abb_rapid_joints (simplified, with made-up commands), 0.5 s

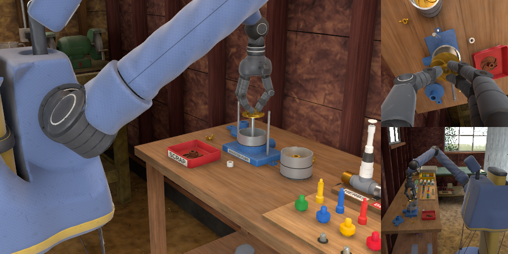R joints 136 28 -123 108 -69 35 6, 713 -129 178, 0 0 -100, -94 34 0, 8, tips 0 -16 176, 15 15 177, -15 14 177. Torso joints 447. Base. Camera -262 -1198 594, 53 79 -32, 83 -56 -2
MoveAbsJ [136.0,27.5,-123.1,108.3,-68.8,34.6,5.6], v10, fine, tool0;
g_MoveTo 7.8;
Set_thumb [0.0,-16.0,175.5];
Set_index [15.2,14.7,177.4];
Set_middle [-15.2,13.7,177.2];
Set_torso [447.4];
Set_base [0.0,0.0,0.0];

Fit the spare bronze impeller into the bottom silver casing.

MoveAbsJ [132.0,27.9,-124.4,110.6,-65.4,29.3,8.0], v150, fine, tool0;
g_MoveTo 0.0;
Set_thumb [0.0,12.7,160.0];
Set_index [15.2,-6.6,167.5];
Set_middle [-15.2,-8.0,167.2];
